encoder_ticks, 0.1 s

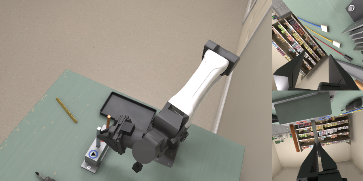R joints 72 -34 151 20 159 43, 265 -148 126, 96 -5 -26, 5 100 -2, 9. L joints -40 -43 151 30 43 7, 285 322 115, 83 -26 -50, -12 78 -61, 75. Camera 132 216 845, 11 -62 -78, -93 -34 15
2866,1660,3765,2272,3852,2541,9,1590,1556,3762,2384,2536,2123,75

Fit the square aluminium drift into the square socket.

2873,1671,3788,2237,3864,2541,0,1590,1556,3762,2384,2536,2123,75
